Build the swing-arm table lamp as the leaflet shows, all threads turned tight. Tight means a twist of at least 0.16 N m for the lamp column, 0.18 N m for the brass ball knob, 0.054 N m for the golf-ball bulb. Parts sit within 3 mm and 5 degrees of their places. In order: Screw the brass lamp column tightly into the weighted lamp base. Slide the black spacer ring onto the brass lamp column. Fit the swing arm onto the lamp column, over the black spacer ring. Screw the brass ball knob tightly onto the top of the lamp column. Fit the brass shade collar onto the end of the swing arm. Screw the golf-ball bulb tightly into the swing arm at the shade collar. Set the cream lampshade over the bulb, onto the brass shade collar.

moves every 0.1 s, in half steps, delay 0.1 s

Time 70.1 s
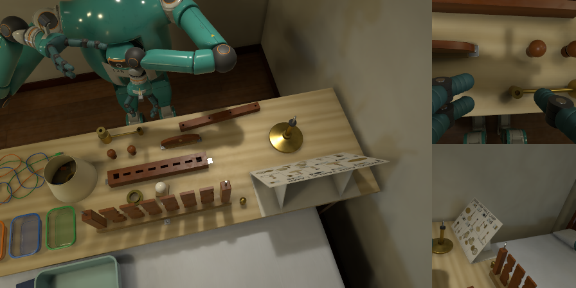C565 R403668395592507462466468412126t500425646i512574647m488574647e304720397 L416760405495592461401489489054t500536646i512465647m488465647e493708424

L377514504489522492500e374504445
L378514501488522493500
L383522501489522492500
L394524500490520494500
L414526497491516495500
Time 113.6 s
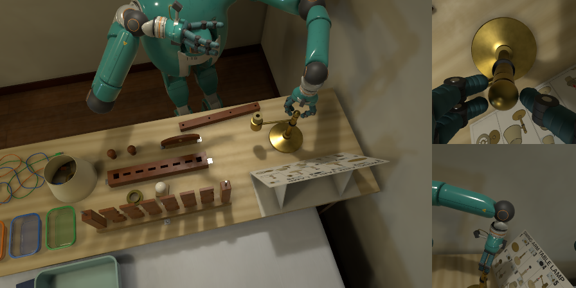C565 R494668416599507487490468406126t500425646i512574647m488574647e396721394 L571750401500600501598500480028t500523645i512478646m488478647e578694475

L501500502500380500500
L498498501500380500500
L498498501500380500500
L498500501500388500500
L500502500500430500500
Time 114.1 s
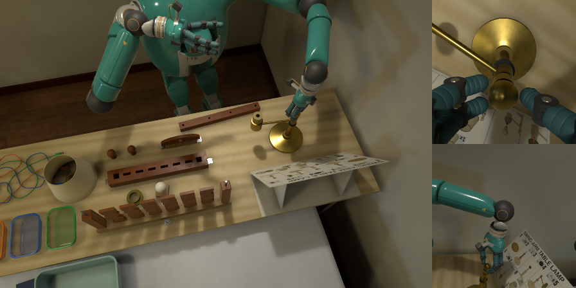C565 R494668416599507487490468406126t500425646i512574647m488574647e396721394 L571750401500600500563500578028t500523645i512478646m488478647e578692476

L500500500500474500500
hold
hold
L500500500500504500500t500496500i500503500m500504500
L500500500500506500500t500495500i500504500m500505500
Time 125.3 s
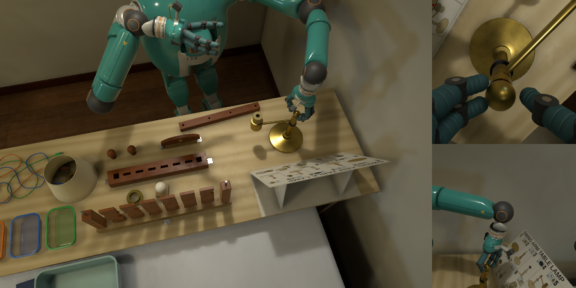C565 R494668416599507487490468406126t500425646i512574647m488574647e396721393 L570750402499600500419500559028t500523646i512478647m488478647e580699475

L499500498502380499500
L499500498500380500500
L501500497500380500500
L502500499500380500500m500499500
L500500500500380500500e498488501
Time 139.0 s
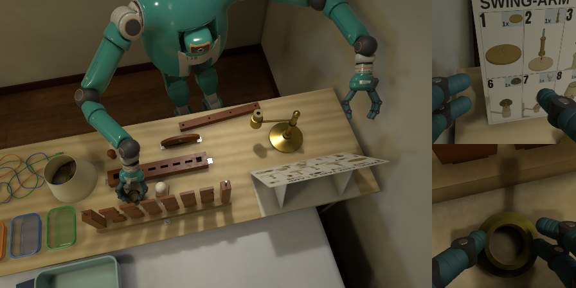C565 R413796331492587451401490499041t500476649i512537646m488533650e369751416 L623737391503562421400500496060t500539645i512462647m488462647e596710507

R510448506500494500500
R522434514502490499500
R536424525504486498500e497468484
R549418532504484500500e503466479
R566418539503480501500e516472474
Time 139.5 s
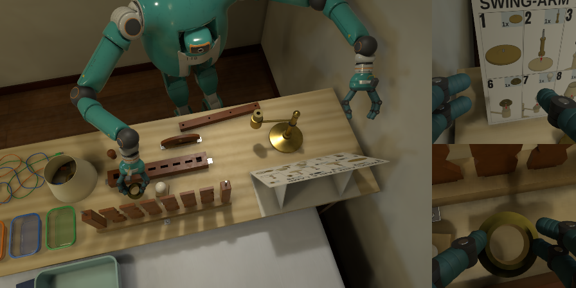C565 R419780335496587451401491491041t500476649i512537646m488533650e367746414 L623737391503561421400500496060t500539645i512462647m488462647e596710507

R579426544503478501500e528480471
R585432548504478500500e538484468
R591438550504478500500e548486466
R592442549502478499500e552484466
R596446551502478499500e552468464
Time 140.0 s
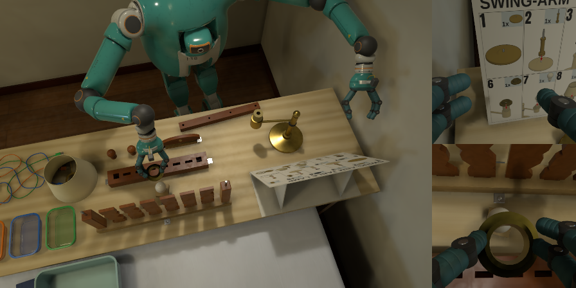C565 R441761348505588454405490471041t500476649i512537646m488533650e375740406 L623737391503561421400500496060t500539645i512462647m488462647e596710507

R596448551502478499500e546448462
R596450551502478499500e552446464
R597456553504478498500e558450468
R599456554504476498500e563448470
R599456552502478499500e567452474
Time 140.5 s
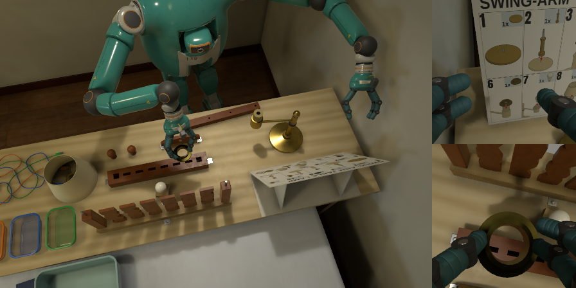C565 R470746363516589457414491450041t500476649i512537646m488533650e393726395 L623737391503561421400500496060t500539645i512462647m488462647e596710507

R599458552499478498500e577464481
R599460554499478498500e577458485
R599464554499478498500e580460490
R599466554499478498500e585472497
R602468555499476498500e590480503
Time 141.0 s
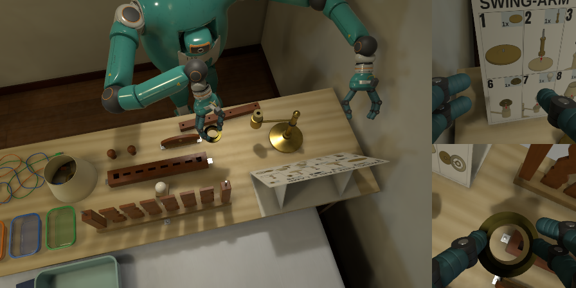C565 R495737377524589460424491435041t500476649i512537646m488533650e410717391 L623737391503561421400500496060t500539645i512462647m488462647e596710507

R603474557498476496500e590482508
R603478557498478496500
R598490555496478497500
R591502550496480497500
R574516542498482496500
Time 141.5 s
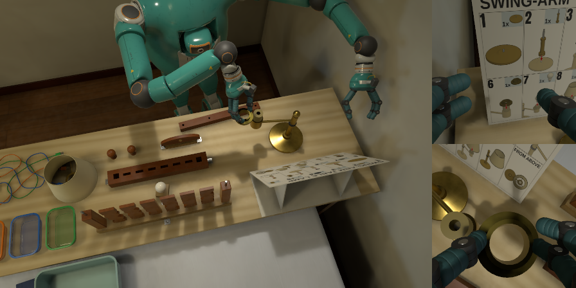C565 R525732393534587465441491420041t500476649i512537646m488533650e439712395 L623737391503561421400500496060t500539645i512462647m488462647e596710507

R556522533498486496500
R536524520499490498500
R519524511
R506514504499498498500
hold
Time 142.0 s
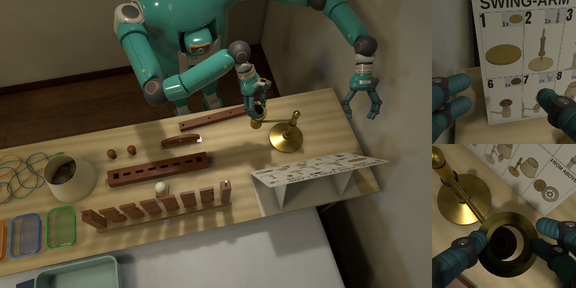C565 R534738398537587467447490416041t500476649i512537646m488533650e445715398 L623737391503561421400500496060t500539645i512462647m488462647e596710507

R500500500
hold
hold
R502502504497500504500
R503502507496500506500
R504504509496500506500
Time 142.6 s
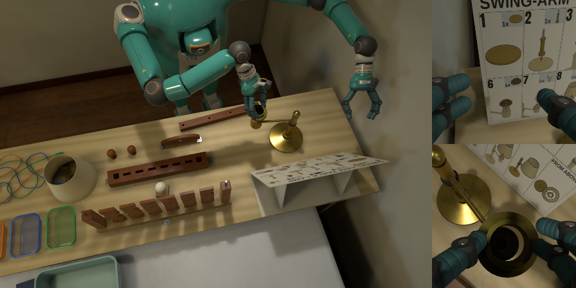C565 R534738399536587466448488416041t500476649i512537646m488533650e446715398 L623737391503561421400500496060t500539645i512462647m488462647e596710507

R504506505497500504500
R503508501
R500508500
R498510501
R500510500
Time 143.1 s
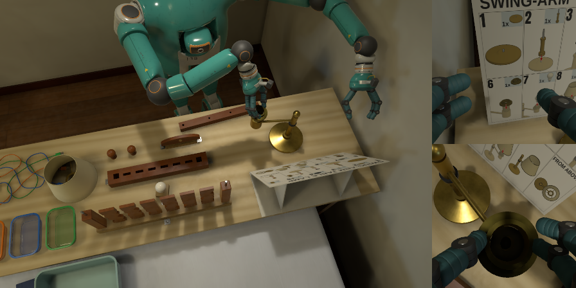C565 R535740399534587464448486416041t500476649i512537646m488533650e447716399 L623737391503561421400500496060t500539645i512462647m488462647e596710507

R500512500
R500512500e497498499
R500512500
R500510500
R498512501
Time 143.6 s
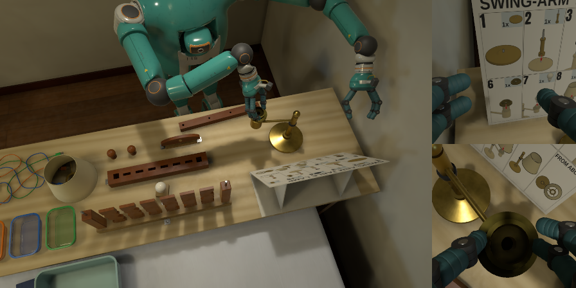C565 R535744399534587464448486416041t500476649i512537646m488533650e447716399 L623737391503561421400500496060t500539645i512462647m488462647e596710507

R498510501
R500510500
R500510500
R500510500
R500510500
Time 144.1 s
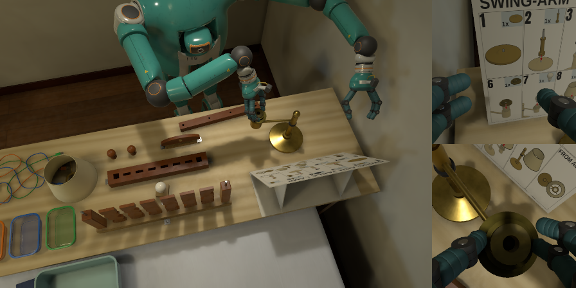C565 R535746399534587465448486416041t500476649i512537646m488533650e446718399 L623737391503561421400500496060t500539645i512462647m488462647e596710507

R500512500
R501510502
R501506502
hold
R500500500
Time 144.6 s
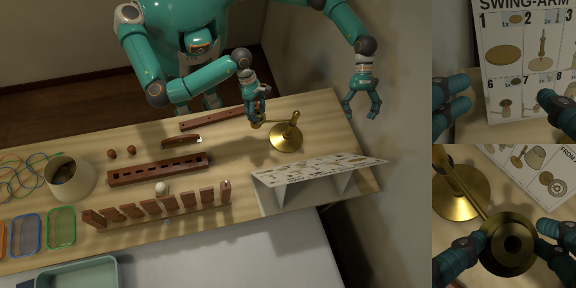C565 R535748399534587464448486416041t500476649i512537646m488533650e446719399 L623737391503561421400500496060t500539645i512462647m488462647e596710507

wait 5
Rt500506499m500490499
Rt500502500m500496500
Rt500499500m500501500
Rt500498500i500502500m500502500
Rt500497499i500504500m500503499
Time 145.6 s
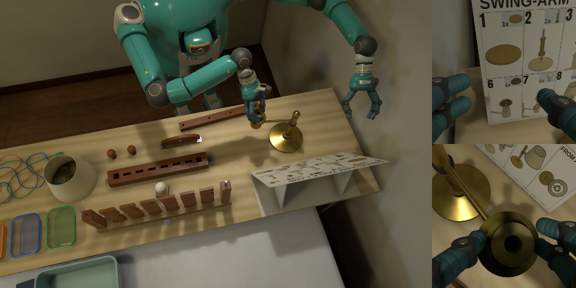C565 R535748399534587464448486416043t500475649i512537646m488534651e446719399 L623737391503561421400500496060t500539645i512462647m488462647e596710507

Rt500496499i500505500m500504499
Rt500487498i500510500m500505498
Rt500482498i500517500m500509497
Rt500479498i500519500m500514497
Rt500475498i500526500m500520498
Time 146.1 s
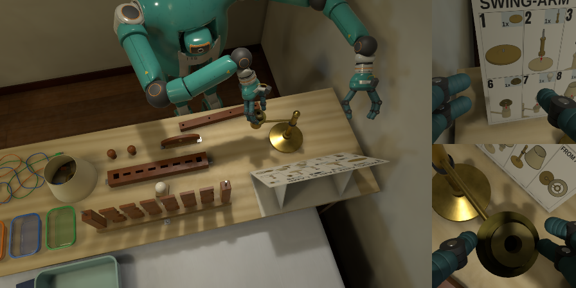C565 R535748399534587465448486416069t500460647i512551647m488542648e446719399 L623737391503561421400500496060t500539645i512462647m488462647e596710507

Rt500475499m500519499
Rt500474499m500520500
R500498500t500494502i500493500m500494500
R497486504t500520500i500488500m500490499
R492474506t500518499i500489499m500491499
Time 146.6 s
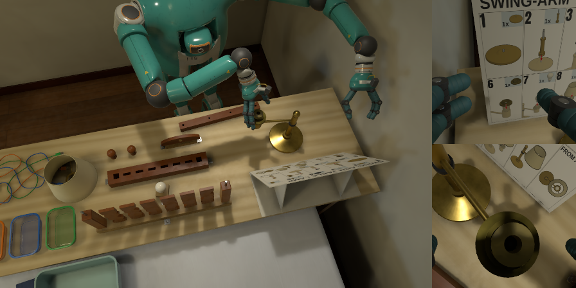C565 R535748399534587465448486416115t500431647i512568647m488559648e446719399 L623737391503561421400500496060t500539645i512462647m488462647e596710507

R485460510499498503500t500509498i500490499m500491499
R475454508498494505500t500501499i500489500m500489500
R461454497497486508500t500501499i500488500m500488500
R446466484497478512500t500504499i500488500m500488500
R428484466498468519500t500507500i500488500m500495500
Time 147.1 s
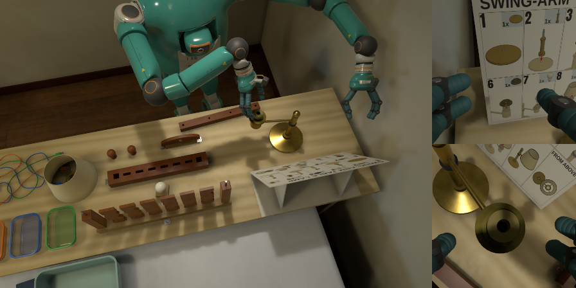C565 R529738401533588465453483413084t500447646i512552647m488545647e443714397 L623737391503561421400500496060t500539645i512462647m488462647e596710507

R417502451496460524500t500509500i500488500m500495500
R411520439496456524500t500509500i500495500m500497500
R408530433496452524500t500508500i500495500e405502483
R406536430496450524500t500499500m500497500e406502490
R407536432496448524500t500507499i500490499m500491499e411502496
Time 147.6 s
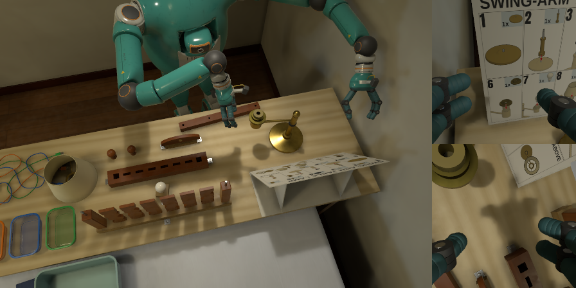C565 R504740386526593474497474403061t500459646i512538647m488537647e417713391 L623737391503561421400500497060t500539645i512462647m488462647e596710507

R409538431498448523500t500504500i500499500m500499500
R408538429500448522500t500511499i500494499m500494499
R408538429501448521500t500501500i500503500m500504500
R408536429501446520500
R409536431502446519500
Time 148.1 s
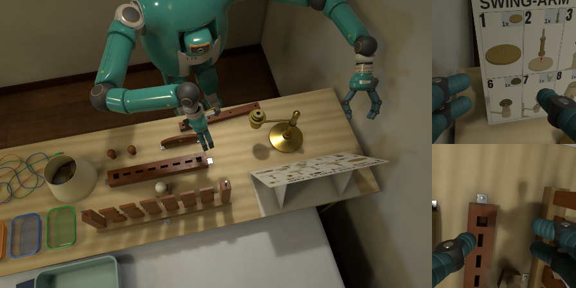C565 R481750369517597483542478412049t500466645i512532646m488532646e400714392 L623737391503561421400500496060t500539645i512462647m488462647e596710507

R409538431502446519500
R409540431503446516500
R409544431505446515500
R413546435505446515500
R420550441504450513500
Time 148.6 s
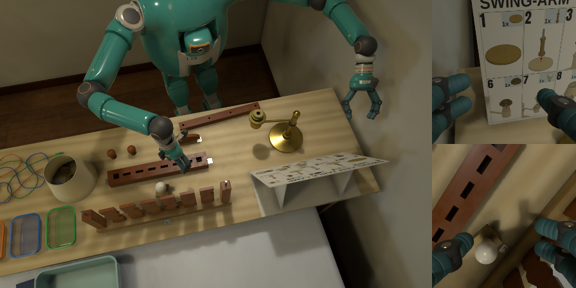C565 R456760351508599493582490443055t500463645i512535646m488536646e390715395 L623737391503561421400500496060t500539645i512462647m488462647e596710507

R437548453505458511500
R452546465504466509500
R470538479503476505500
R483528488501486502500
R495514494
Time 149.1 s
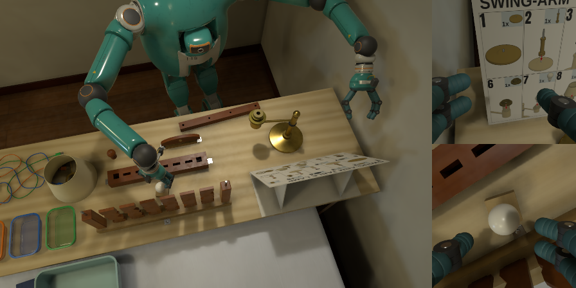C565 R440773339500600500597500476055t500463645i512535646m488536646e390719395 L623737391503561421400500496060t500539645i512462647m488462647e596710507

R499504498
hold
hold
R503518501 L500500500
R505536502501500502500
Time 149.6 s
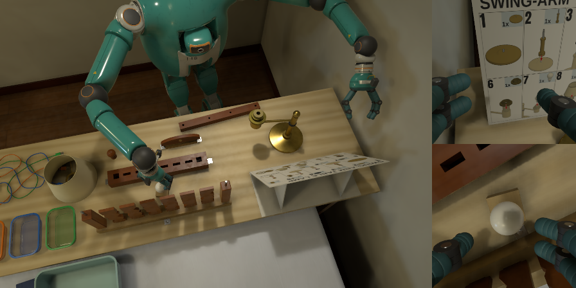C565 R440775339500600500597500478055t500463645i512535646m488536646e390720395 L623737391503561421400500496060t500539645i512462647m488462647e596710507

R505548502e506516499
R503550501e503516501
R500540500
R500526500
R500514500
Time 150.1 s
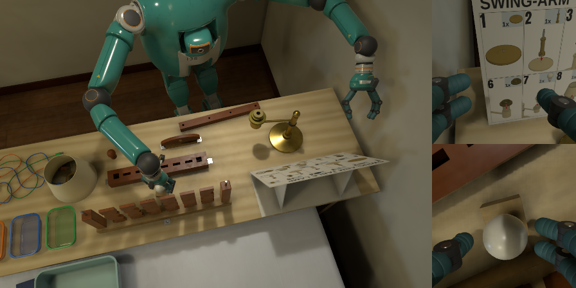C565 R440786339499600500597501478055t500463645i512535646m488536646e392724395 L623737391503561421400500496060t500539645i512462647m488462647e596710507

hold
R500500500
hold
Rt500504500i500496500m500496500
Rm500495500
Rt500505500i500496500
Rt500504500i500496500m500495500
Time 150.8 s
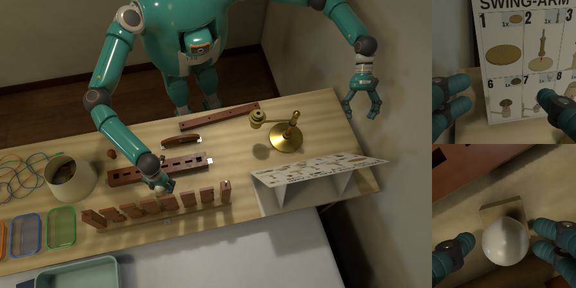C565 R440787339499600500597501478050t500466645i512533646m488533646e392725395 L623737391503561421400500496060t500539645i512462647m488462647e596710507

Rt500504500i500496500m500495500
Rt500504500i500496500m500495500
Rt500504500i500496500m500495500
Rt500504500i500496500m500495500
Rt500499500i500496500m500501500
